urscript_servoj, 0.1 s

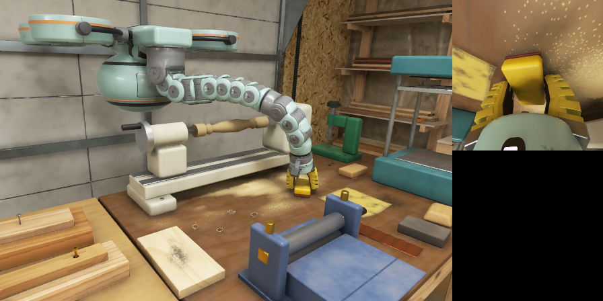R joints -24 33 1 -7 18 -23 69, 684 256 28, -5 28 -96, -80 -58 -13, 48. Torso joints 624. Camera 1260 -514 405, -76 59 -28, 61 79 3
servoj([-0.4158, 0.5682, 0.0163, -0.1176, 0.3059, -0.3968, 1.1979])
rq_move(116)
set_torso([0.624])

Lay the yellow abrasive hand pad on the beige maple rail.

servoj([-0.4188, 0.5903, 0.0192, -0.1203, 0.2947, -0.4203, 1.2200])
rq_move(145)
